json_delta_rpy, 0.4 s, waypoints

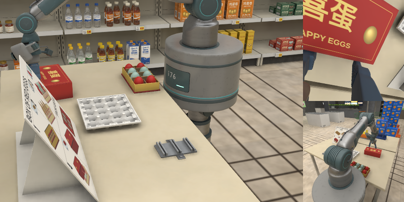R 698 -218 43, 4 18 -98, 23 96 18, 88. Base. Camera 1293 1113 673, -60 -67 -43, -75 66 2

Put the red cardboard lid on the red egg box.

{"arm": {"position": {"x": -70.0, "y": 26.0, "z": 0.8}, "rotation": {"roll": 0.3, "pitch": 0.2, "yaw": 14.1}}}
